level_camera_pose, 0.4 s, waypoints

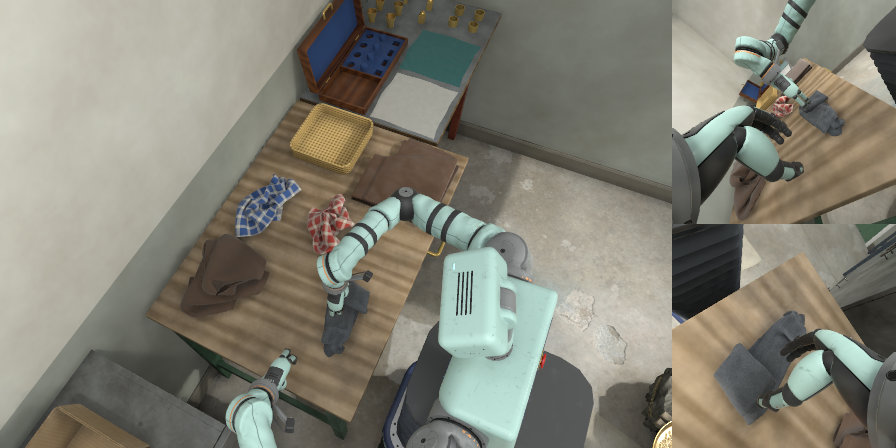R -43 1253 493, 20 85 48, -33 52 -79, 61, tips 13 3 105, 18 76 106, 3 76 105. L -175 1163 272, 6 98 20, -29 21 -93, 37, tips 10 -14 104, 20 -64 106, 3 -64 106. Base. Camera 2148, -4 86 50, 100 5 0
R489813373520585548467552421061t500500500i500500500m500500500 L456791318506598520471521407037t500500500i500500500m500500500 B500500500

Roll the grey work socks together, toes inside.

R491809377511596527463529412061 Lt501499500i499500500
